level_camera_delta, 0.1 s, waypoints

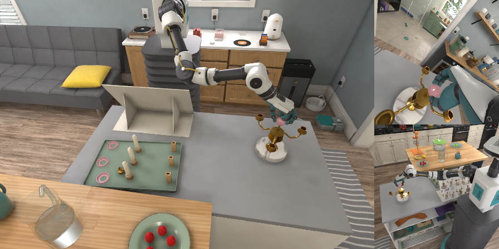R 376 600 670, 13 99 -5, 92 -14 -36, 30, tips 15 25 124, 24 69 125, 6 71 125, -10 43 56, -22 42 51. Base. Camera 798, -2 68 74, 100 3 0

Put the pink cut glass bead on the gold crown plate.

R500520500500499500486t502521494i499489498m499492498r500499500l501499501 B501500500
